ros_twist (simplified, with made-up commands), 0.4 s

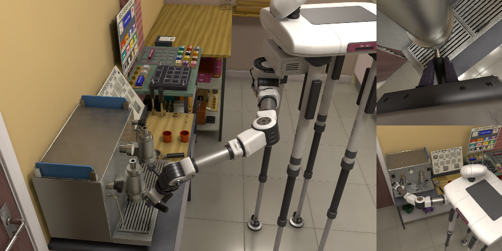R 780 367 170, 37 -32 -87, -68 -74 -1, 23. Base. Camera 782 1364 1211, -12 -81 -57, -99 15 0

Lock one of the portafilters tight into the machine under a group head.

twist: {linear: {x: -0.032, y: -0.051, z: 0.001}, angular: {x: 0.01, y: 0.01, z: 0.82}}
gripper: {position: 0.000}
cmd_vel: {linear: {x: 0.000, y: 0.000}, angular: {z: 0.000}}
